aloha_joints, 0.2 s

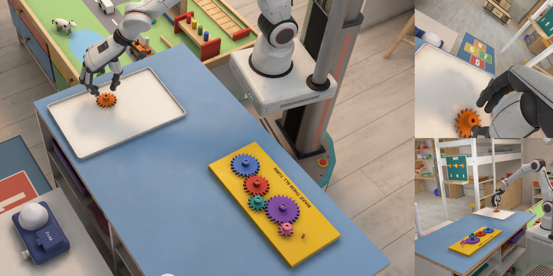R joints 2 17 105 -10 25 -1, 702 -3 70, -1 0 -100, 100 -7 -1, 37, tips 21 38 177, 33 96 178, 9 95 178, -14 57 94, -30 55 85. Torso joints 377. Camera 949 1374 1455, -27 -58 -77, -93 37 5
[0.029, 0.289, 1.836, -0.183, 0.436, -0.013, 0.27, 0.021, 0.038, 0.177, 0.033, 0.096, 0.178, 0.009, 0.095, 0.178, -0.014, 0.057, 0.094, -0.030, 0.055, 0.085, 0.377]

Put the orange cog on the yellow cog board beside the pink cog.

[0.027, 0.308, 1.854, -0.183, 0.395, 0.010, 0.21, 0.021, 0.043, 0.177, 0.033, 0.093, 0.178, 0.009, 0.092, 0.178, -0.014, 0.057, 0.093, -0.030, 0.055, 0.085, 0.377]
